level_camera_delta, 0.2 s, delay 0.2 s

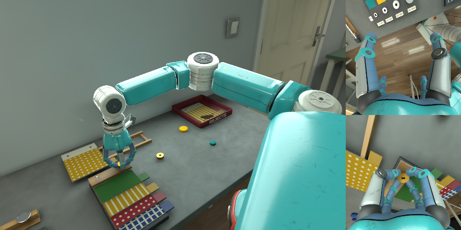R -177 465 521, -1 100 0, 37 0 -93, 19, tips 0 -16 123, 16 0 122, 0 16 122, -16 0 122. L -305 199 90, 0 100 0, 48 0 88, 126, tips 0 73 123, 73 0 123, 0 -73 123, -73 0 123. Base. Camera 519, -2 50 87, 100 4 0

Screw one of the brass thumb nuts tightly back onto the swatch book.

R500500500499600500485t500514493i481500490m500482490r518500490 L500500500 B500500500
